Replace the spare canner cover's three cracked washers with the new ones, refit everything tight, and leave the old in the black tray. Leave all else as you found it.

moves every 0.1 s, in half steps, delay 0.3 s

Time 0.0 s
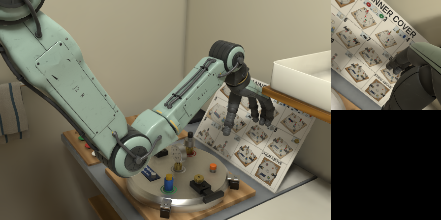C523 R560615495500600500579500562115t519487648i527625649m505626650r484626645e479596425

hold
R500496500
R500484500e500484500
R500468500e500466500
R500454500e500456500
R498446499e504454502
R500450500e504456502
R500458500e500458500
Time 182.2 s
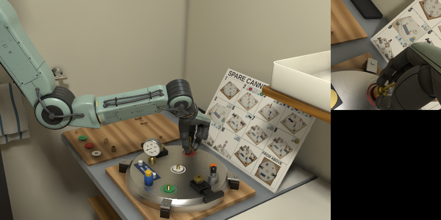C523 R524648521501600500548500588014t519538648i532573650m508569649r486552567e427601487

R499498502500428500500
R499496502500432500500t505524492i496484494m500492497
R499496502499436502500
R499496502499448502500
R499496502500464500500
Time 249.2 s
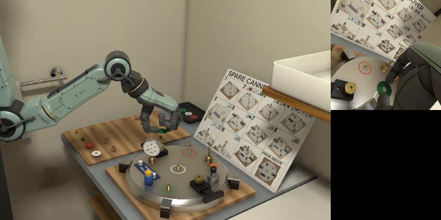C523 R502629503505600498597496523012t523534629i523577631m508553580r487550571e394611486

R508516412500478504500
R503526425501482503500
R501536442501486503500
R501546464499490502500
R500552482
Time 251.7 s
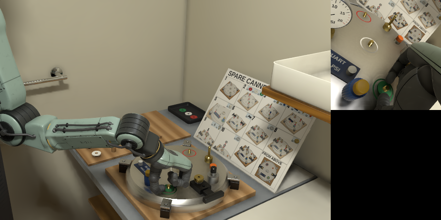C523 R507655469500600500585500552012t523534629i523577631m508553580r487550571e403609477

hold
hold
R499500497
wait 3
Rt500501499i501498499
R500500500500498500500t500501500i500499500
Rt500499500i500501500
hold
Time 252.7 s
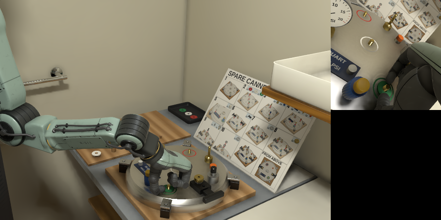C523 R507656469500600500585499552012t523534629i523577631m508553580r487550571e403609477

R500496500t500498500i500502500
R499488502500498500500t500498500i500502500
R496476503t500496500i499505500m500500503r500499503
R488466505500496500500t499498500m500499506r500499506
R475454514500492500500m500500507r500499506
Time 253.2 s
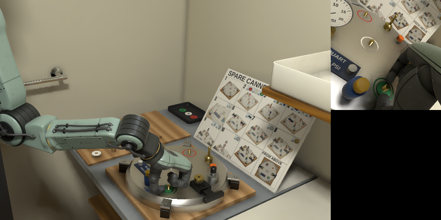C523 R507655469500600500585500553014t523533629i523579631m508553580r487550571e403609477

R458446523500488500500i500500499m500500505r500500505
R441444534500484500500m500500503r500500503
R429446544499480502500m500500502
R423454552501478503500
R424466555501476503500
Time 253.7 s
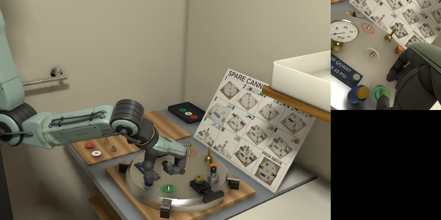C523 R501645472501600500581499558019t522530629i523583631m508552587r487549578e400609478

R424482557501474503500
R427498561501474503500
R430516565502476501500
R432530568502476501500
R434542569502474501500
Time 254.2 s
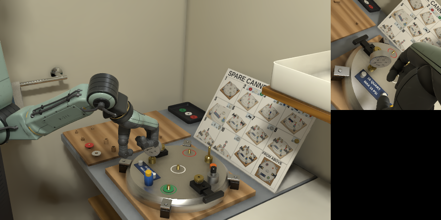C523 R481634486501600500567500574019t522530629i523583630m508552589r487549579e388611483

R438550571502476501500
R440556575502476501500
R444556577502476501500
R447556578502476501500
R450552578502476501500
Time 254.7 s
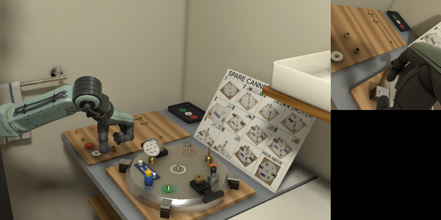C523 R462643504501600500549500587019t522530629i523583630m508552589r487549579e370611486

R458544571502480501500
R467534557503484499500
R478522542503488499500
R486512527503492499500
R495506513
